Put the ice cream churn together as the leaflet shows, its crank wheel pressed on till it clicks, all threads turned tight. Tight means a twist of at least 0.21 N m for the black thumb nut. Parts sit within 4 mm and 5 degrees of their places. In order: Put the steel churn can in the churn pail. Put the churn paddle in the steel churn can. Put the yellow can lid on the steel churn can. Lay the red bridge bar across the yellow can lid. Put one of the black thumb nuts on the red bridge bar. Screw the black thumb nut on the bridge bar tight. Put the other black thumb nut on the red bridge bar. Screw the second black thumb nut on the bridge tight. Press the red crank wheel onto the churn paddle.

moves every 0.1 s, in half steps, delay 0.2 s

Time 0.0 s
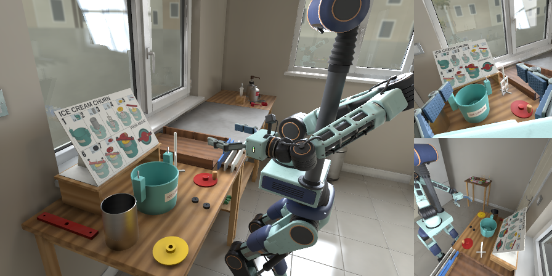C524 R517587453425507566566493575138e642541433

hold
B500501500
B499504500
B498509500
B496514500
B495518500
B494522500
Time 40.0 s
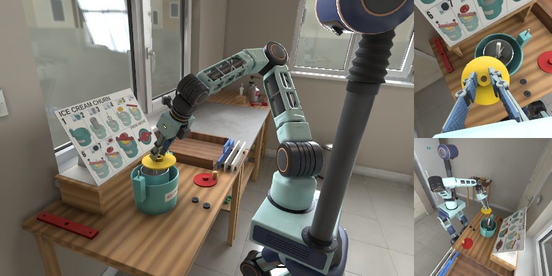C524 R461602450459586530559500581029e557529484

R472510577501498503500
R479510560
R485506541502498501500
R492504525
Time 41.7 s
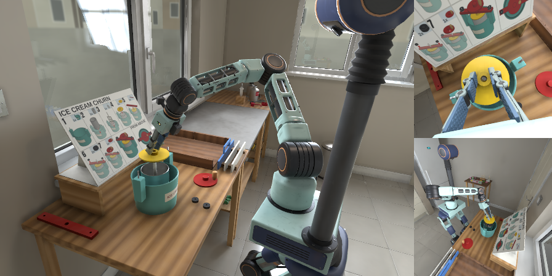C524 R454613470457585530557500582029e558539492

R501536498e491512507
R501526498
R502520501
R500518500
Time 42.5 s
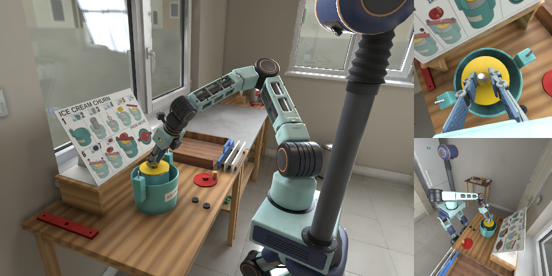C524 R454625470457585530557500582029e555542494

hold
hold
hold
R500510500500500500517
hold
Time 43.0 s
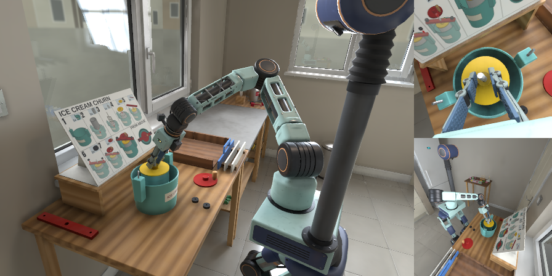C524 R454626470457585530557500582029e555543494

hold
hold
hold
hold
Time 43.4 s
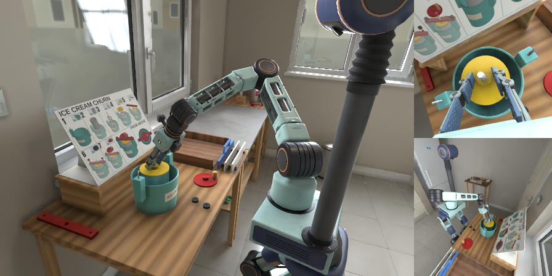C524 R454627470457585530557500582045e555543494

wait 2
R511480494500500500503e512494498
R523456482e525480493
R534436460500498500500e531466483
R540432441500496500500e530462476
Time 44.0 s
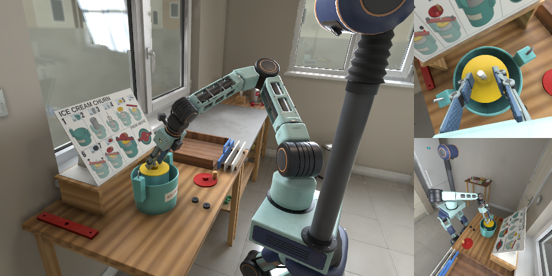C524 R456622468457585530557500582049e557541494

R526442433501496503500e511466474
R506454431501496503500e485472474
R465474433502494501500e449480472
R432488441502494501500
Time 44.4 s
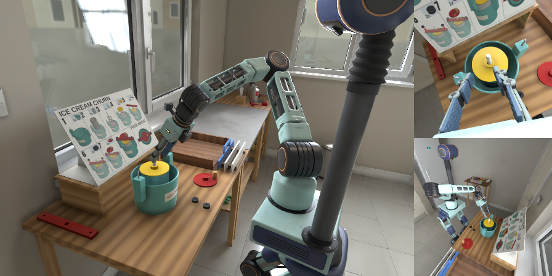C524 R461610454454584529555501584049e560534489

R410496440501494503500
R405498442501494503500e407504463
R402500445501492503500e406516465
R400502444500492504500e409522464
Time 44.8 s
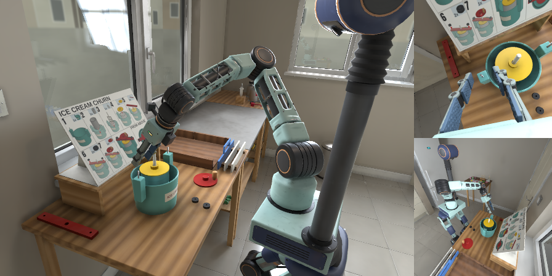C524 R444608442452583528551500586049e541532480

R403508448500492504500e414526461
R403520452500492504500e417534460
R403538461500492504500e422544465
R407556467502492505500e426552471
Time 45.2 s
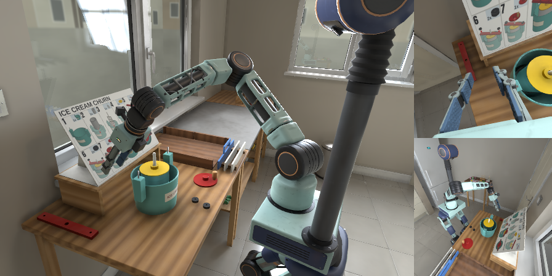C524 R423610430450583526547500589049e521538471

R421572482502492505500e437558480
R430586492500492504500e446562488
R438598502500492504500e455564494
R446600505500492504500e460564496
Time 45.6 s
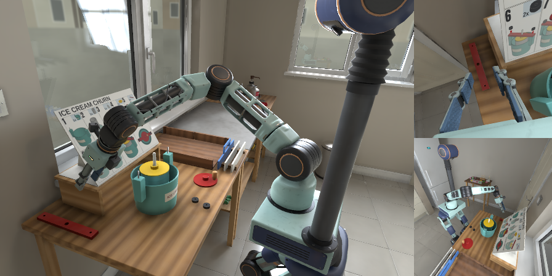C524 R406625425447581524542500591049e506550466

R451600508500494504500e467566497
R453596508500494504500e469566496
R459586509500494504500e474560495
R466570507501494503500e479550493
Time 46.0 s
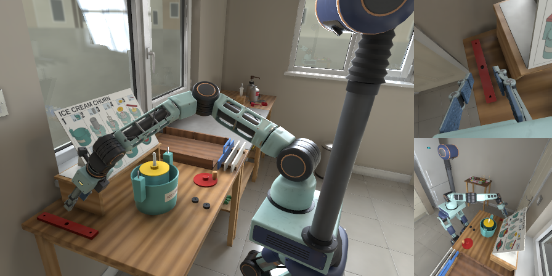C524 R394646426444580522538500593049e498564464

R478548506501496503500e485536494
R486530503
R495514502
hold
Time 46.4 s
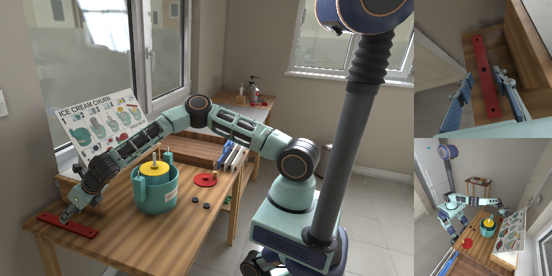C524 R389657427443579521535500594049e495572462

hold
hold
R489516506
R476532511
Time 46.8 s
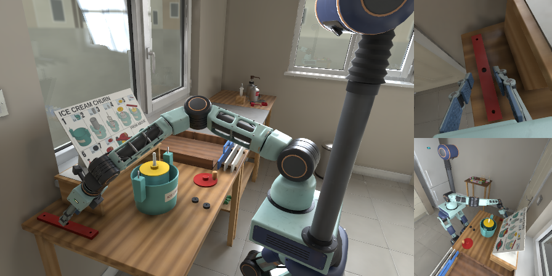C524 R389658427442579521535500594049e495572462

R473540512
R475534509
R482526507
R486518507e494524498
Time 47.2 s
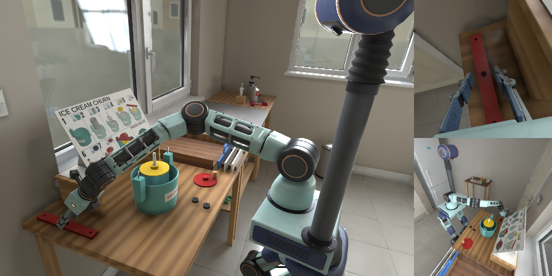C524 R383665429443579521535500594049e492578459

R492510503
hold
hold
R500500500500500500471
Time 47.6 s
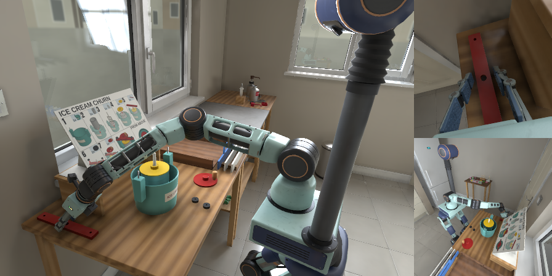C524 R381667430443579521535500594049e491581459

R500500500
hold
hold
hold
hold
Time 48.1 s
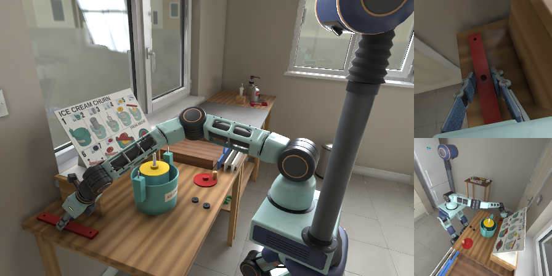C524 R382667430443579521535500594033e491581459

hold
hold
hold
hold
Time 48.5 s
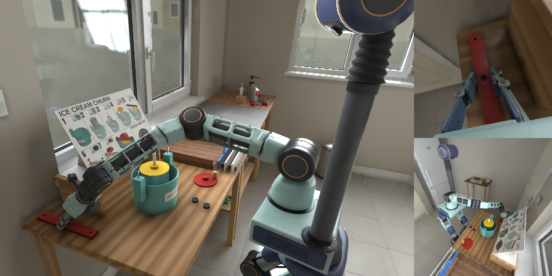C524 R382667430443579521535500594033e491581459

R501472498
R504442495500504500500
R516414487500514500500e506450492
R528400475500524500500e504444480
R536396467500530500500e501438466
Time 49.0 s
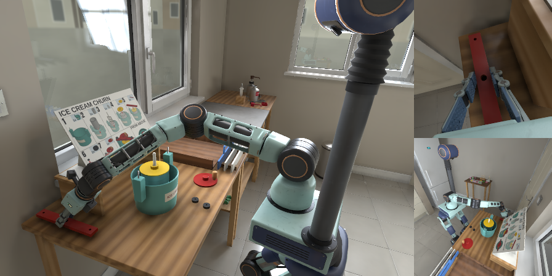C524 R382660430443579523538500593033e492574458

R542396463500534500500e501440457
R543400466500536500500e500448454
R542400463500536500500e500450448
R543398464500536500500e500454444
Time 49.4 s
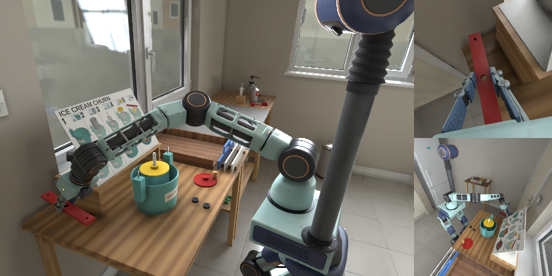C524 R390638423450579535557501582033e493562451

R543398464500536500500e503458442
R546400468500536500500e503460441
R550406475502538501500e505466443
R554420495502538501500
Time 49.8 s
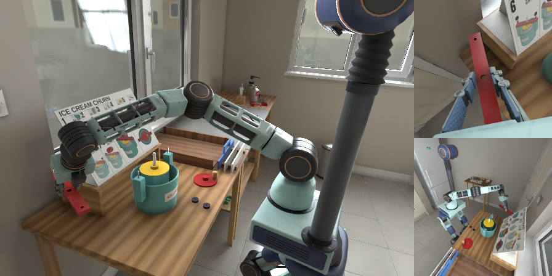C524 R400617415461580546577501564033e493553439

R557436513500538500500
R562456537500540500500e523460492
R565476556501540498500e532450503
R569492577501540498500e536454522
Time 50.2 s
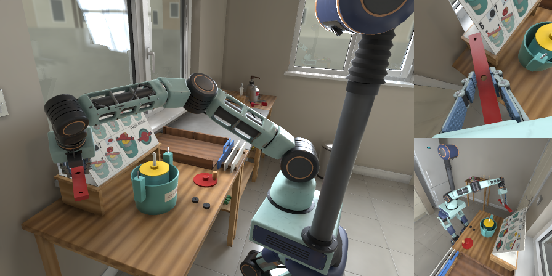C524 R411601416475579555591501541033e497545434

R569506588500538500500e538458533
R569514594500538500500e537464540
R568514592501536498500e533474545
R569516592501536498500e532482548
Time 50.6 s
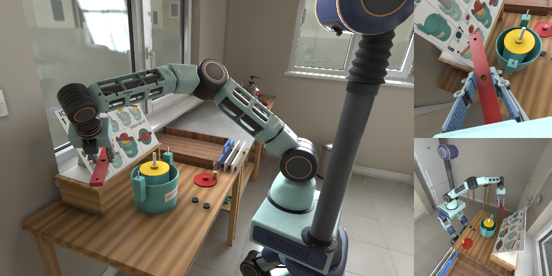C524 R426601432491579561599501514033e505536440

R567516589500534500500e532486546
R567514589500534500500e533488545
R565516588501534498500e532490542
R555514575501530498500e526492535
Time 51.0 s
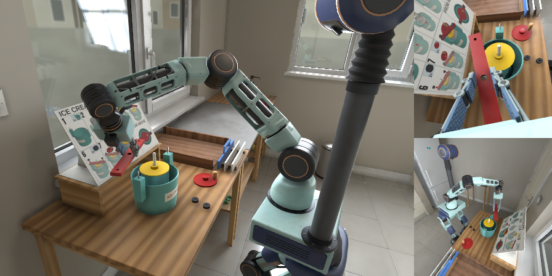C524 R440604451507579561599501488033e513532451

R544510560500524500500
R532506542500516500500
R520502526501510498500
R509500510
